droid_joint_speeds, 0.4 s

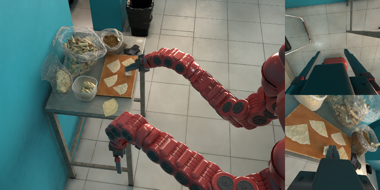R joints 1 15 29 15 52 -22 -50, 730 -516 756, 74 -22 -64, 17 -85 49, 1. L joints 16 32 -23 1 3 -32 30, 668 -11 721, 0 0 -100, 0 -100 0, 80. Torso joints 470. Camera 464 695 1989, 10 -64 -76, -99 -15 -1

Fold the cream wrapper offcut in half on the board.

[0.07, 0.24, -0.12, -0.22, -0.21, -0.10, -0.26, 1.00, 0.00, 0.00, 0.00, 0.00, 0.00, 0.00, 0.00, 0.00, 0.000]
